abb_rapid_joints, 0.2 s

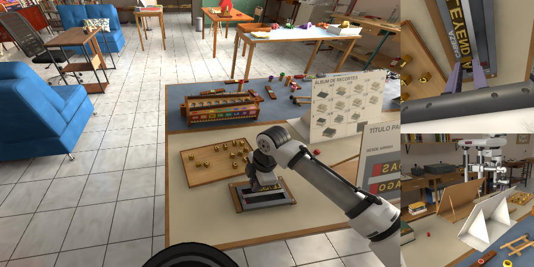R joints 104 89 -90 128 90 -90 -66, 531 -242 62, 1 0 -100, -100 -1 -1, 20. Torso joints 604. Base. Head -8 43. Camera 252 -12 601, 72 -10 -69, -14 -99 0
MoveAbsJ [104.0,89.5,-89.6,128.3,89.6,-90.4,-66.1], vmax, fine, tool0;
g_MoveTo 20.2;
Set_torso [604.4];
Set_base [0.0,0.0,0.0];
Set_head [-8.1,43.3];

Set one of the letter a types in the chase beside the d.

MoveAbsJ [104.3,88.6,-90.8,128.3,88.4,-89.8,-66.3], vmax, fine, tool0;
g_MoveTo 0.2;
Set_base [0.0,0.1,0.0];
